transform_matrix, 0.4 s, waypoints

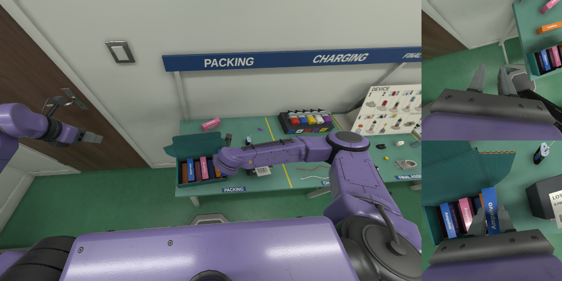R 405 -78 138, 46 0 -89, 0 -100 1, 29. L 447 417 303, 39 -17 -91, -42 -91 0, 30. Base. Camera 120 -4 742, 54 -3 -84, -6 -100 0
right matrix: 0.890 0.002 0.456 0.405 0.005 -1.000 -0.005 -0.078 0.456 0.006 -0.890 0.138; gripper: 0.029
left matrix: 0.821 -0.421 0.385 0.447 -0.384 -0.907 -0.174 0.417 0.423 -0.005 -0.906 0.303; gripper: 0.030
base: 0.000 0.000 0.000

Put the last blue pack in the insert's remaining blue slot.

right matrix: 0.887 0.080 0.455 0.409 0.074 -0.997 0.031 -0.024 0.456 0.006 -0.890 0.127; gripper: 0.025
left matrix: 0.821 -0.422 0.386 0.447 -0.384 -0.907 -0.175 0.417 0.424 -0.004 -0.906 0.303
